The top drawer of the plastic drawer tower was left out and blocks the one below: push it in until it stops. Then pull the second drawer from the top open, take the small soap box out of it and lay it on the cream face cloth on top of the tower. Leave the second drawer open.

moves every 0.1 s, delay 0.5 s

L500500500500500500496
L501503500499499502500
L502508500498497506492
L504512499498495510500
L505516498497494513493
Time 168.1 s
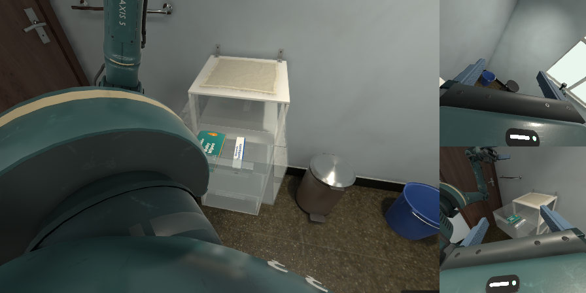C544 R581528274443507582581487558110e598579179 L524491344598506517518469407110e442555348

L505518498496493515500
L504518498496492516492
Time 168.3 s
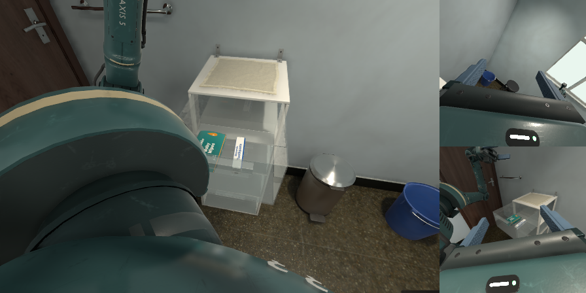C544 R581528274443507582581487558110e598579179 L524491344598507517519468407106e441555348

L504518498496492516500
L504519498496492515493
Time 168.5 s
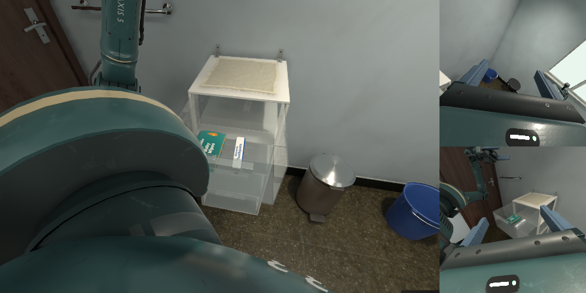C544 R581528274443507582581487558110e598579179 L525494344597515521525468408098e438551348

L503519498495492515500
L503518498495493515492
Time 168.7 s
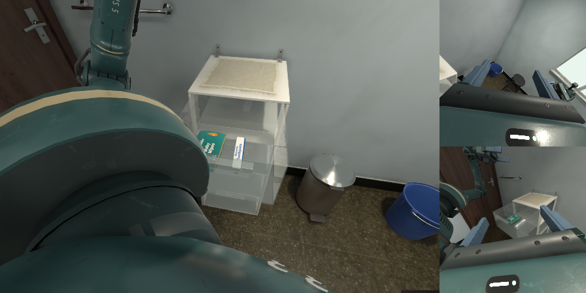C544 R581528274443507582581487558110e598579179 L526498343593526525533469411091e434543347

L503517498496493515500
L503517498496493516493
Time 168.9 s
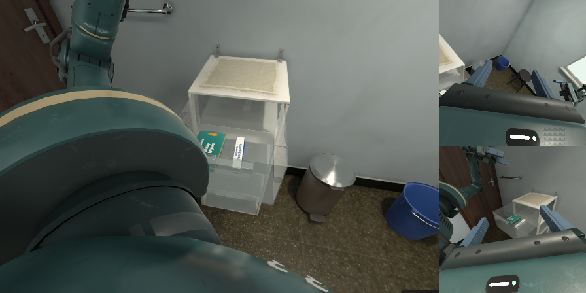C544 R581528274443507582581487558110e598579179 L527502343587539530542471414083e428532344

L503517497496493516500
L503518496496493515491
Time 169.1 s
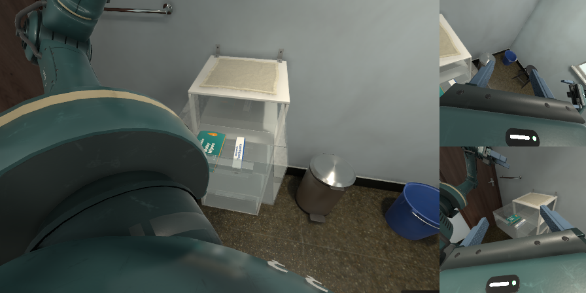C544 R581528274443507582581487558110e598579179 L528506342580549534551473418076e424521339

L502518496496492515500
L500520496496492515491
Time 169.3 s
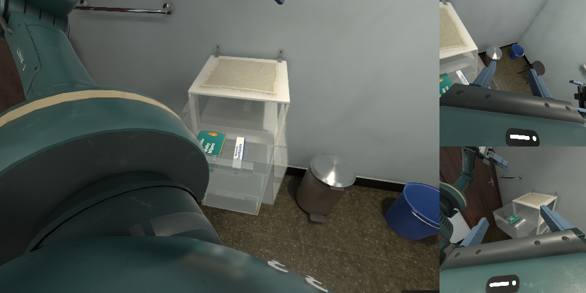C544 R581528274443507582581487558110e598579179 L529510342572559536558477422068e423510335

L497525495496493515500
L493529493496493515488
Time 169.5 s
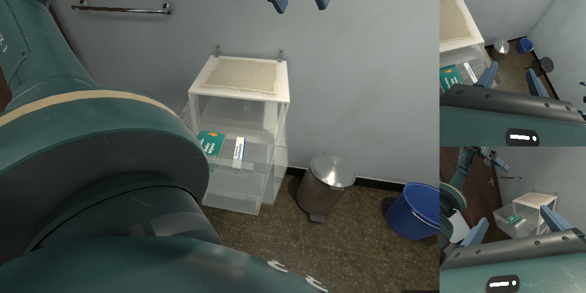C544 R581528274443507582581487558110e598579179 L530514341562569538565482426061e426500331

L489535491496493515500
L485540489496493515487
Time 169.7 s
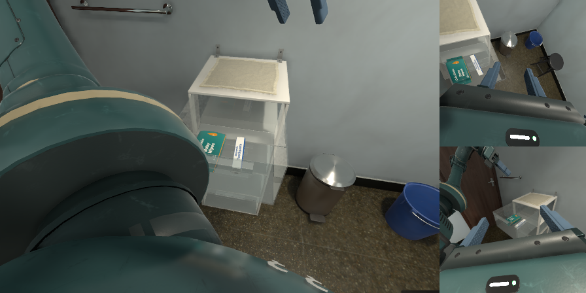C544 R581528274443507582581487558110e598579179 L530518340551577539571488431052e430492327

L481545488496493515500e517499509
L480546488496494513490e515506515
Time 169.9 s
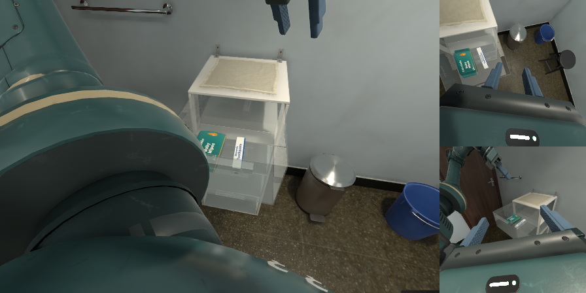C544 R581528274443507582581487558110e598579179 L530523339539583539576495435043e434486325

L478547488497494511500e513504511
L477545487497494510494
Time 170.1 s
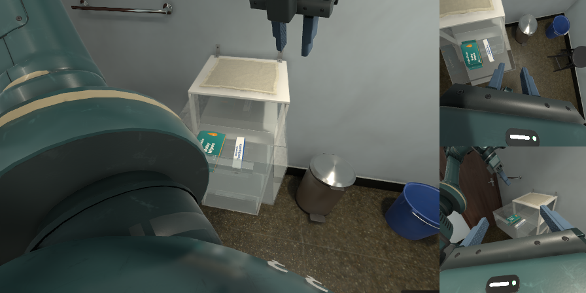C544 R581528274443507582581487558110e598579179 L528531337527588538580502440031e438482324

L478544486497495510500e516505513
L479542488497496509495e518510517
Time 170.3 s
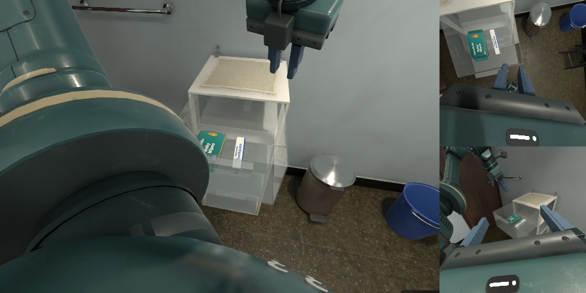C544 R581528274443507582581487558110e598579179 L524541335514592537582510444021e442481325

L483534490498497507500e517507512
L488524493499498505500
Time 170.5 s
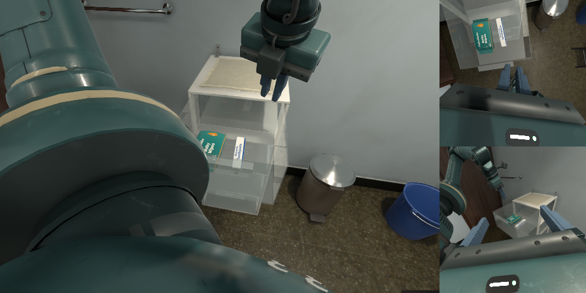C544 R581528274443507582581487558110e598579179 L519552332505594535584515448012e445482328

L493514496499498503500
hold
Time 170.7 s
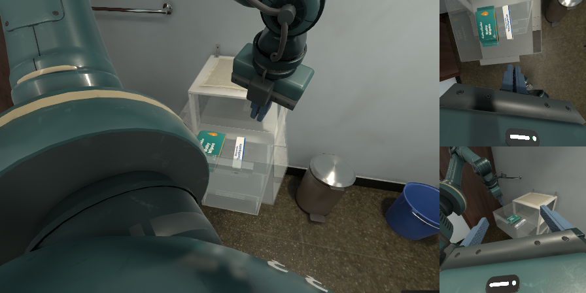C544 R581528274443507582581487558110e598579179 L514562329496594533584521451003e449483331

hold
L500499499
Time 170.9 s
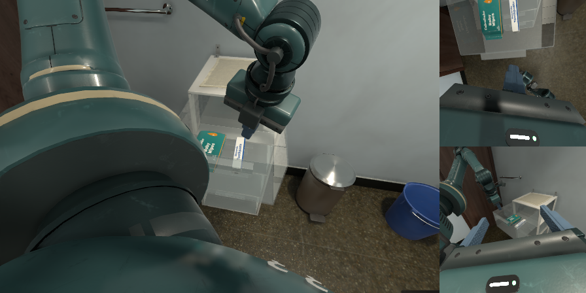C544 R581528274443507582581487558110e598579179 L510570327490594531584525452000e453485333

hold
R500502500 L500502500
